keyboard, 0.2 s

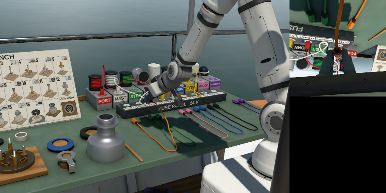R 33 464 1279, -44 67 60, -73 12 -67, 16. Camera 1429, 1 34 94, 100 -3 0

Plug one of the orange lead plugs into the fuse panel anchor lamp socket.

> d3 r25 i5 q14 l9 x16
